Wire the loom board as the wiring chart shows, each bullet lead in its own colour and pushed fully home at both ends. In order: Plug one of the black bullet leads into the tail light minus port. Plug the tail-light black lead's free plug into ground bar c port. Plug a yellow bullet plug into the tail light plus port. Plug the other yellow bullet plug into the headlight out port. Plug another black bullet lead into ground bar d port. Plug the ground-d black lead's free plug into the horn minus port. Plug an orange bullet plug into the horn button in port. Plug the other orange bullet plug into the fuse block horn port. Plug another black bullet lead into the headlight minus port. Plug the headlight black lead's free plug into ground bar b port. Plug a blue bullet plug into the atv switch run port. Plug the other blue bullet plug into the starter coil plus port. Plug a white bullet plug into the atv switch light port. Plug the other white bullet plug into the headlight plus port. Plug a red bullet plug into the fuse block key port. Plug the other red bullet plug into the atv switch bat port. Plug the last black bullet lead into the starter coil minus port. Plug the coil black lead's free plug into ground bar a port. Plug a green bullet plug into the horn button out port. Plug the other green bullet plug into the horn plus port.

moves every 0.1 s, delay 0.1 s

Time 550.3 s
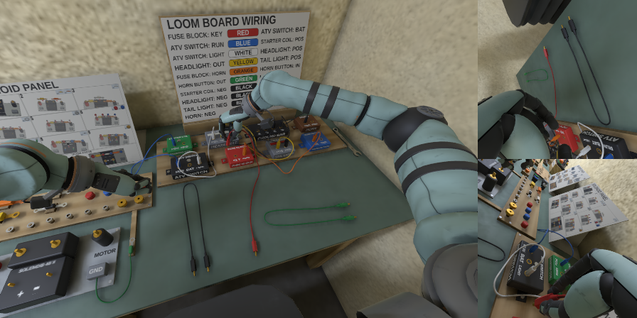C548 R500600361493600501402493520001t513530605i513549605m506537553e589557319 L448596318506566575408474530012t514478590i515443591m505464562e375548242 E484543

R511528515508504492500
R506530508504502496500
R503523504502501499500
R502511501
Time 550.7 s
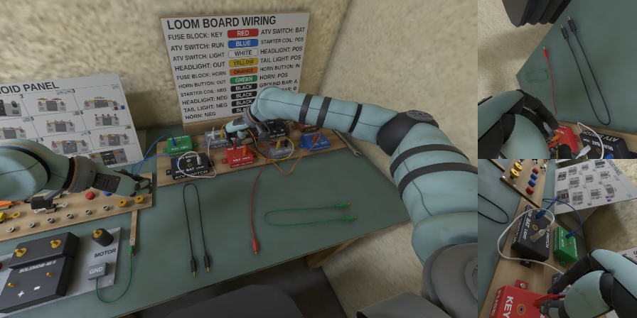C548 R504613367503599510403500525001t513530605i513549605m506537553e587560320 L448596318506566575408474530012t514478590i515443591m505464562e375548242 E484543

hold
hold
hold
hold
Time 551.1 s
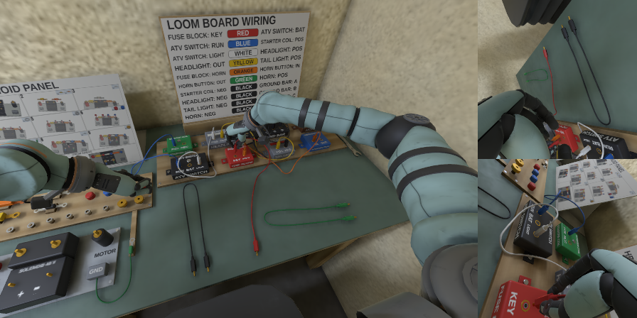C548 R505615367503599510403500525001t513530605i513549605m506537553e587561320 L448596318506566575408473530012t514478590i515443591m505464562e375548242 E484543

hold
hold
hold
hold
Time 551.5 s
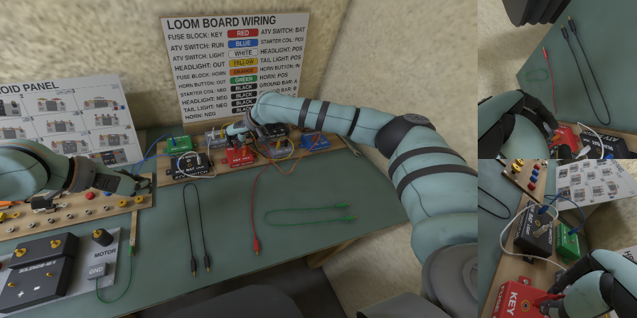C548 R505615367503599510403500525001t513530605i513549605m506537553e587561320 L448596318506566575408474530012t514478590i515443591m505464562e375548242 E484543

hold
hold
hold
hold
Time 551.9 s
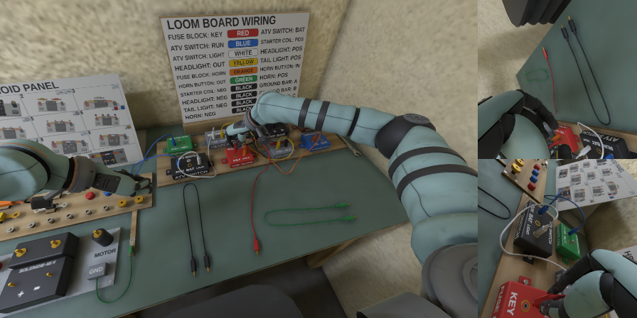C548 R505615367503599510403500525001t513530605i513549605m506537553e587561320 L448596318506566575408474530012t514478590i515443591m505464562e375548242 E484543

hold
hold
hold
hold
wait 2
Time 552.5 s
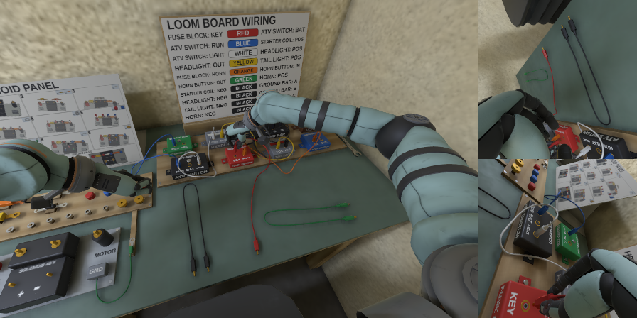C548 R505615367503599510403500525001t513530605i513549605m506537553e587561320 L448596318506566575408474530012t514478590i515443591m505464562e375548242 E484543

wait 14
R501503497
R501507496
R501506497
R500504499
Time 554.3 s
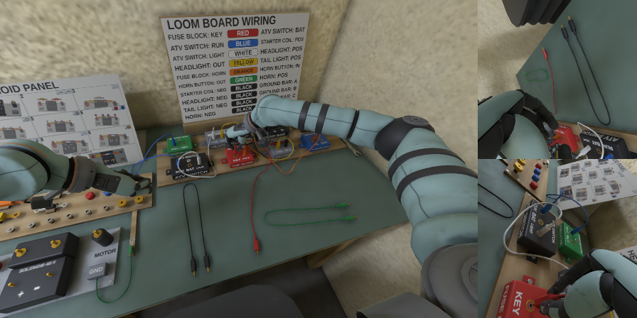C548 R505617367503599510403500525001t513530605i513549605m506537553e588562319 L448596318506566575408474530012t514478590i515443591m505464562e375548242 E484543

R500503499
R501503499
R501503499
R501504499
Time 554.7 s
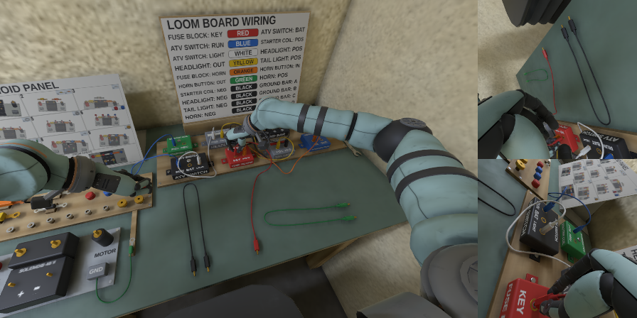C548 R505619367503599510403500525001t513530605i513549605m506537553e587564319 L448596318506566575408474530012t514478590i515443591m505464562e375548242 E484543

hold
hold
hold
hold
hold
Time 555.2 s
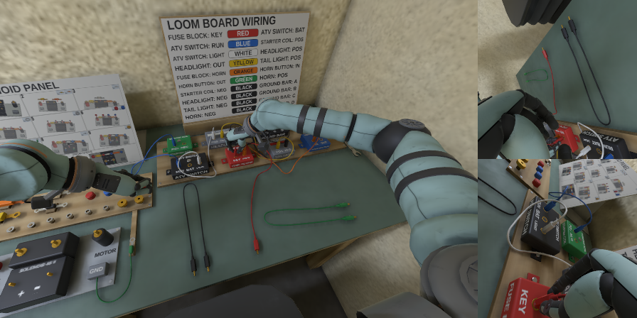C548 R505620367503599510403500525000t512530604i513549605m506537553e587564319 L448596319506566575408474530012t514478590i515443591m505464562e375548243 E484543

hold
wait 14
R500504500t502517494i503485494
R500507501t504526488i505477488
R501510501t505532484i506472484
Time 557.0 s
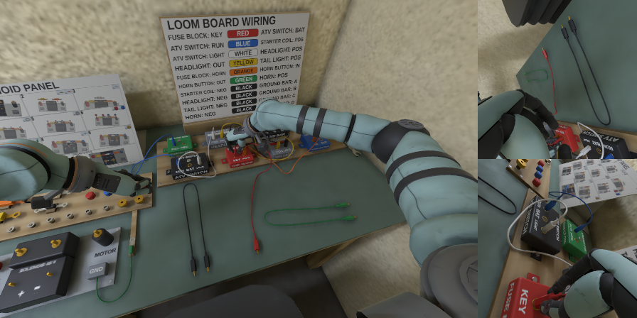C548 R504620367503599510403500525000t512530604i514549605m506538553e587564319 L448596319506566575408473530012t514478590i515443591m505464562e375548243 E484543

R502510500
R502508499i506472484
R501507500
R501502500
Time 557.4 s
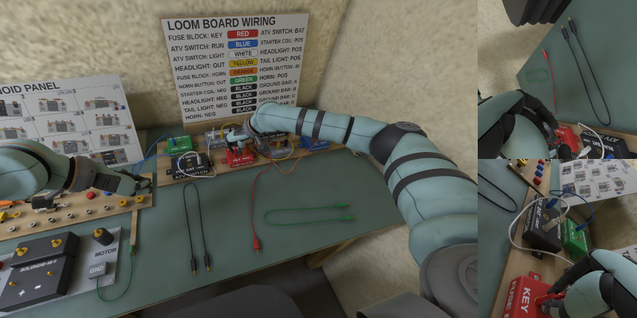C548 R504622368502599511403499525000t512531604i513548605m506537553e587566320 L448596319506566575408473530012t514478590i515443591m505464562e375548243 E484543

R500497499
R500496499
R500496499
hold
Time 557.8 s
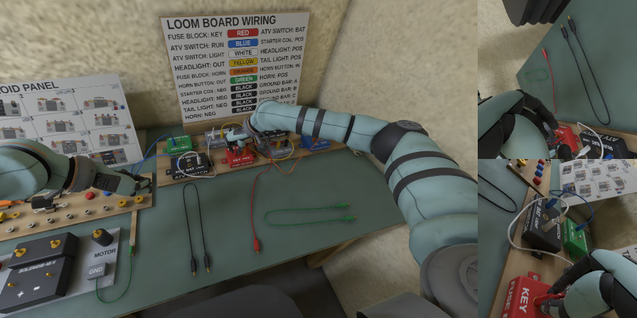C548 R505621367503599510403500525000t512531605i514548605m506538553e587565319 L448596318506566575408474530012t514478590i515443591m505464562e375548242 E484543

hold
hold
hold
hold
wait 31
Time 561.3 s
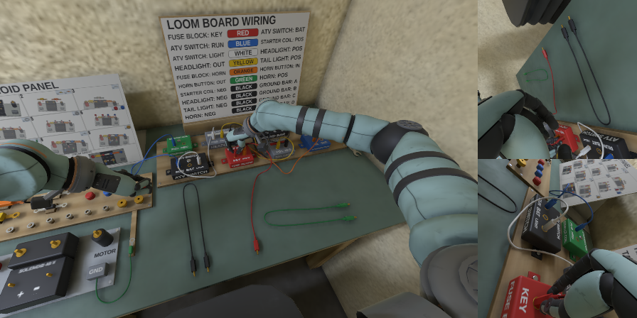C548 R504621367503599510403500525000t512531605i514548605m506538553e587565319 L448596318506566575408474530012t514478590i515443591m505464562e375548242 E484543

hold
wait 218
Rt505532483m500500499 L505498498494496499500t500499500i500501500
Rt504527487i505476487m500500501 L512498496487493498500t500498499i500502499
Rt502511495i502490495m500500503 L521500493484492498500t501493498i501506498m500500498
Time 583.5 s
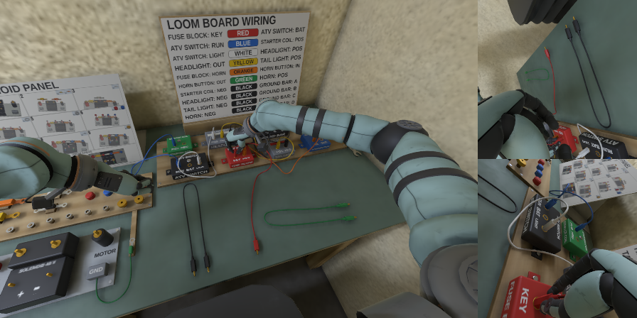C548 R505621367503599510403500525000t512531605i514548605m506538553e587565319 L449596318504570571407476528012t514478590i515444591m505464562e376548243 E484543

Rt501496499i500505500m500499507 L529503491483492498500t500499500i500500501m500500501
Rt500491500i499508500m500499505 L537506488483492498500m500500501
R500496499t500491500i499509500m500500504 L543508485484492498500i499497501
R501493498t500492500m499500504 L546510484485492498500
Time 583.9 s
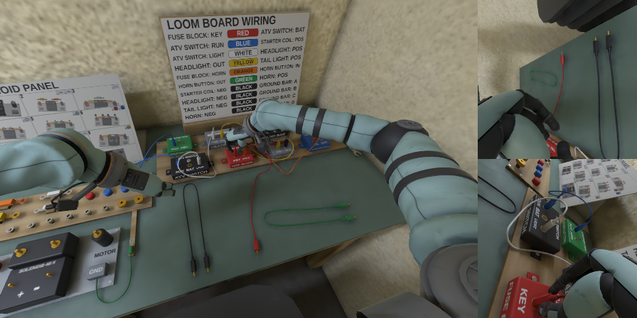C548 R504620367503599510403500525007t513526604i513553605m506536558e587565319 L463599313498586551403486521009t514476590i515445592m505464562e381546255 E484543

R501487498t500497500i500502500m499500504 L548511484485493497500
R500481499 L548512483485493497500
R500478499t500501500 L548513483485493498500
R500475499 L548515483486493498500
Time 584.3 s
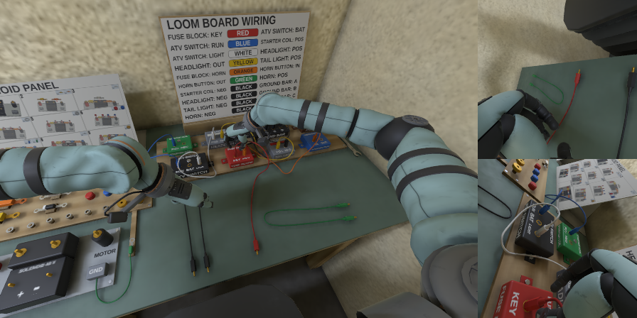C548 R504614367503599510403500525013t513521604i513557605m505536562e587562319 L483605306496595530401492513010t514477590i514444591m505464563e393548271 E484543

R500475499 L547516483486493497500
R500483499 L545518484485492497500
R500493498 L544519485484492497500
L540520487484492497500
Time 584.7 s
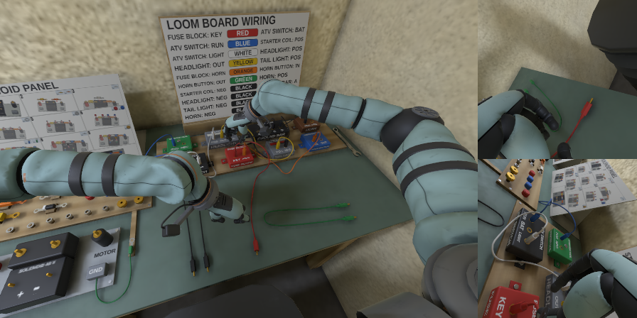C548 R504607367503599510403500525013t513521604i513557605m505536562e588558320 L504613298497600507400497502010t514477590i514444591m505464563e410554284 E484543

L534522489485492497500
L525524491489494498500
L517524493494496498500
L508515495497498498500
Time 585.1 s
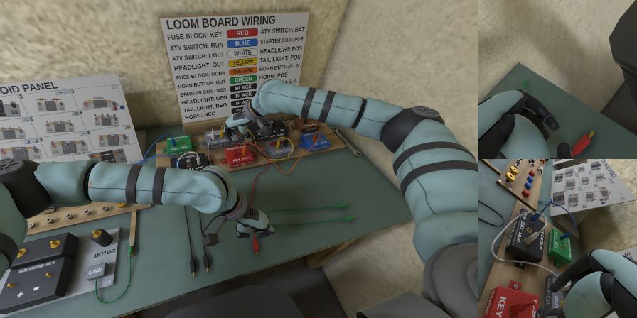C548 R504607367503599510403500525013t513521604i513557605m505536562e587557319 L518624294500599487400499493010t514477590i514444591m505464563e423563288 E484543

L502504497499499499500
hold
hold
hold
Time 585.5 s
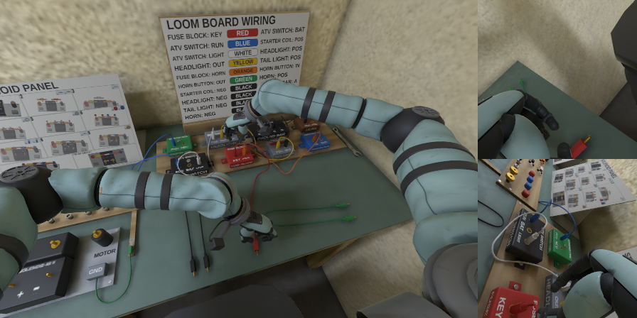C548 R504607367503599510403500525013t513521604i513557605m505536562e588557320 L519627293501599485400500492010t514477590i514444591m505464563e426567288 E484543

hold
hold
hold
hold
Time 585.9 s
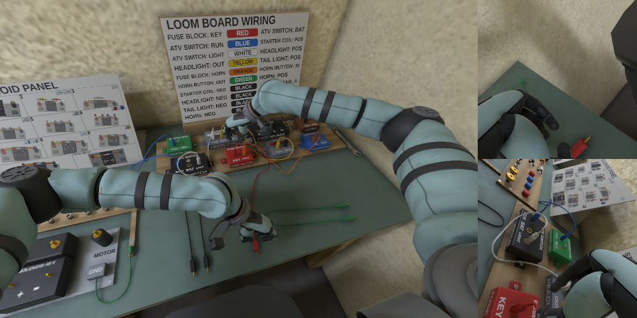C548 R504607367503599510403500525013t513521604i513557605m505536562e588557320 L519627293501599485400500492010t514477590i514444591m505464563e425567288 E484543

hold
L500510496
L500521494
L500520494500501500500
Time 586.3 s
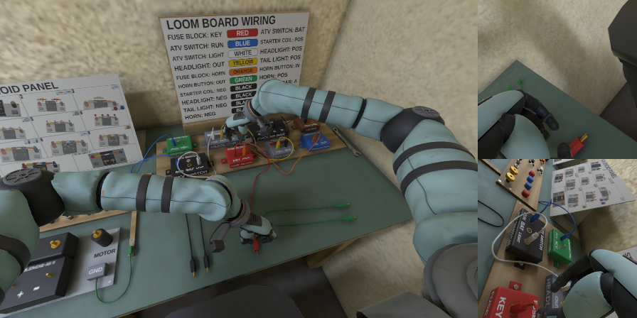C548 R504607367503599510403500525013t513521604i513557605m505536562e588557320 L519630292501599485400500492010t514477590i514444591m505464563e426568288 E484543

L500515496
L500511498500500500500
L499507498
L499503498
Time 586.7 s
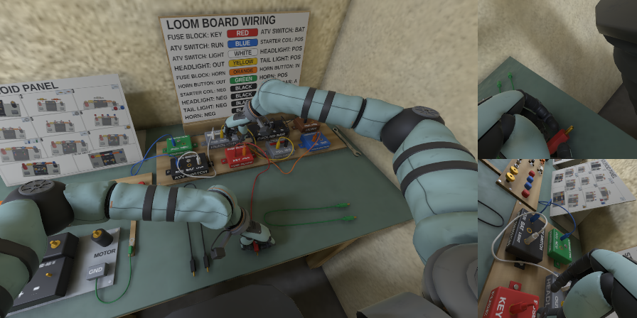C548 R504607367503599510403500525013t513521604i513557605m505536562e588557320 L520637291501599485400500492010t514477590i514444591m505464563e427574286 E484543

hold
hold
hold
hold
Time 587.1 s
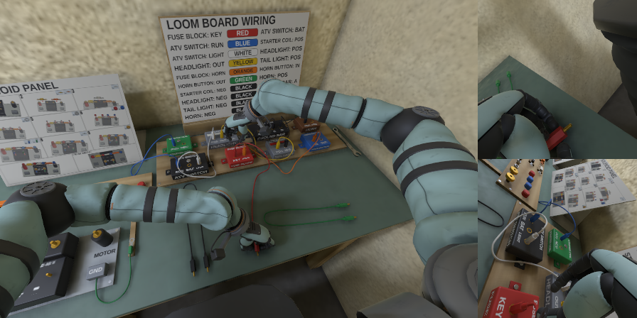C548 R504607367503599510403500525013t513521604i513557605m505536562e588557320 L520638291501599485400500492010t514477590i514444591m505464563e427575286 E484543

hold
hold
hold
hold
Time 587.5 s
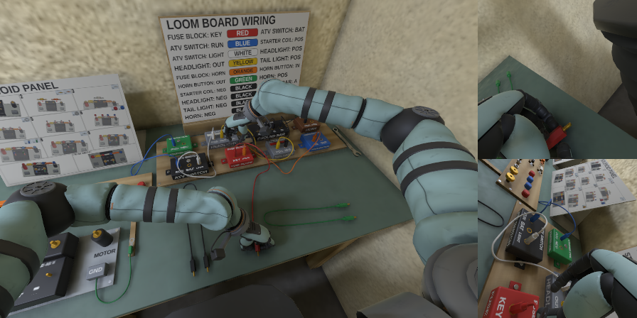C548 R504607367503599510403500525013t513521604i513557605m505536562e588557320 L520638291501599485400500492010t514477590i514444591m505464563e427575286 E484543

hold
Lt501496500i501504500
Li501505500
Lt500496500
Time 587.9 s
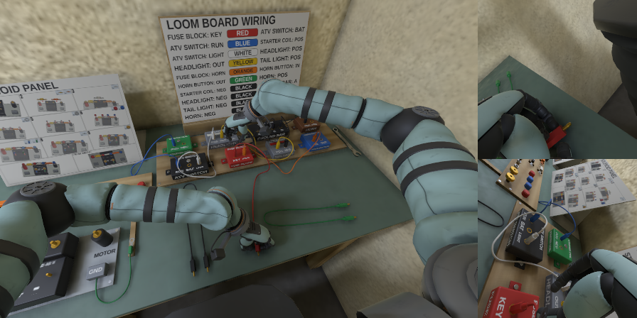C548 R504607367503599510403500525013t513521604i513557605m505536562e588557320 L520638291501599485400500492008t514475590i515446592m505464563e427575286 E484543

Li500505500
Lt500498500i500505500
Li500505500
Lt500501499i500501499m500500499
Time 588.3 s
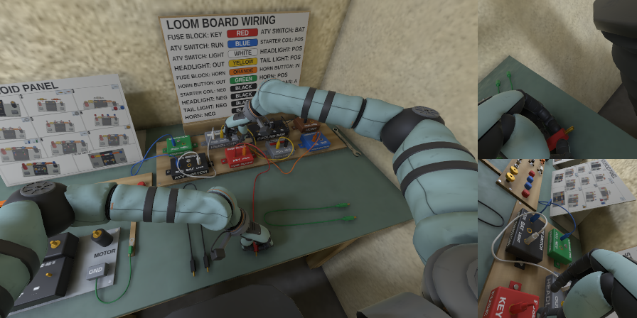C548 R504607367503599510403500525013t513521604i513557605m505536562e588557320 L520638291501599485400500492003t514473591i515451592m505464563e427575286 E484543

Lt501497498i501504497m500500498
Lt501494496i502506495m500500497
Lt501493497
Lt501492497i501507498m500500497
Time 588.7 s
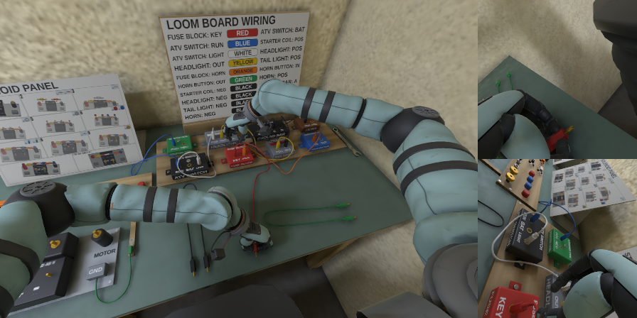C548 R504607367503599510403500525013t513521604i513557605m505536562e588557320 L520638291501599485400500492002t515472589i516452590m505463560e427575286 E484543

Lm500500497
hold
Lt501492497i501508497m500500497
Li501508496
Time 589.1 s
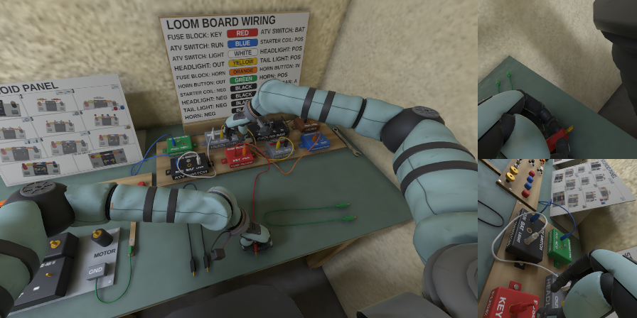C548 R504607367503599510403500525013t513521604i513557605m505536562e588557320 L520638291501599485400500492001t515472590i516453591m506463557e427575286 E484543

hold
Lm500500498
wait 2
Lt501491496m500499498
L499497498
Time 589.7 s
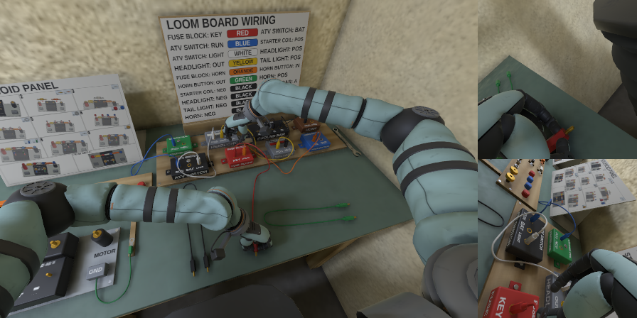C548 R504607367503599510403500525013t513521604i513557605m505536562e588557320 L520638291501599485400500492001t515472590i515453592m506463554e427575286 E484543

L499495498
L499492499
L499489499
L500490499
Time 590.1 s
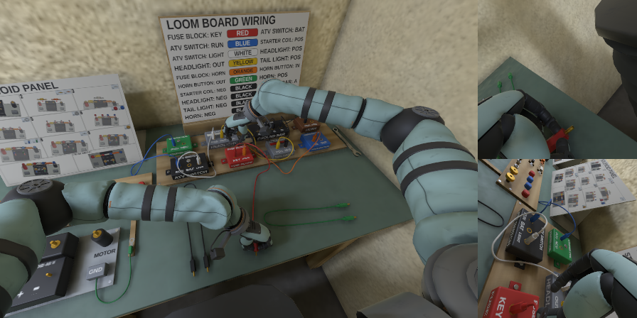C548 R504607367503599510403500525013t513521604i513557605m505536562e588557320 L519635291501599485400500492001t515472590i515453592m506462553e426573286 E484543

L500494499
hold
hold
L499489500505503498500
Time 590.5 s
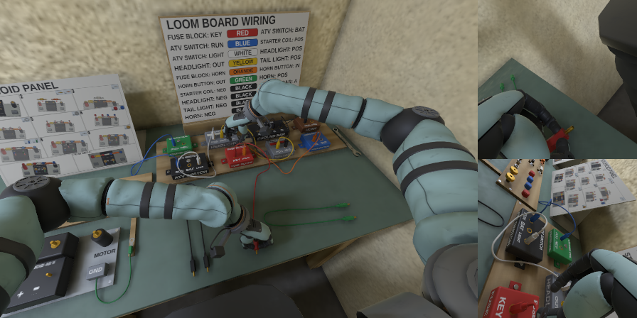C548 R504607367503599510403500525013t513521604i513557605m505536562e588557320 L520634291501599485400500492001t515472590i515453592m506462553e426572287 E484543

L498479501510506497500t501487493i503512492m500500501
L498477504512508497500t502481489i504517488
L497478507513509497500
L496479509514509496500t503481489i504517488
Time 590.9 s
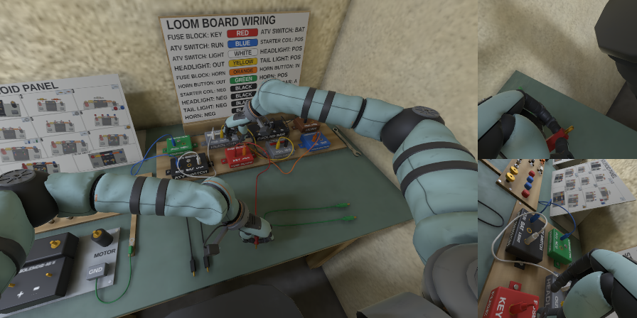C548 R504607367503599510403500525013t513521604i513557605m505536562e588557320 L519626293504600499400504502000t515471590i516453591m506462553e424568287 E484543

R500497498499500501500 L495480511514509496500m500500499
R502489494493501504500 L495481513514510497500
R505481489488502507500 L495482515513509497500
R510479479485502509500 L496483516513509496500
